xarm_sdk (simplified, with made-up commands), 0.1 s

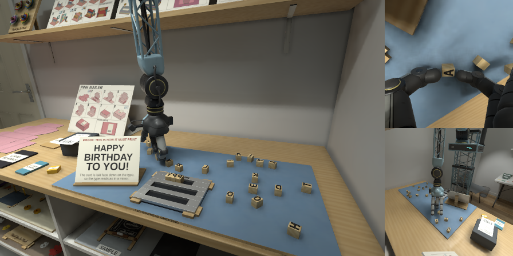R 677 140 32, 11 8 -99, 76 63 14, 26, tips 0 -26 158, 30 123 158, 0 23 160, -30 123 158. Camera 16 -167 374, 92 22 -31, 23 -97 -3
arm.set_servo_cartesian([676.8, 140.2, 31.9, 172.2, 0.1, 129.5])
arm.set_gripper_position(147)
arm.move_thumb(0.0, -26.1, 157.6)
arm.move_index(30.3, 123.2, 158.4)
arm.move_middle(0.0, 23.5, 160.1)
arm.move_ring(-30.3, 123.3, 158.3)

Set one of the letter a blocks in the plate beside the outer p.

arm.set_servo_cartesian([676.9, 140.4, 29.8, 172.1, 0.2, 129.5])
arm.set_gripper_position(93)
arm.move_thumb(0.0, -21.3, 157.6)
arm.move_index(30.3, 125.0, 157.1)
arm.move_middle(0.0, 18.5, 160.1)
arm.move_ring(-30.3, 125.0, 157.1)
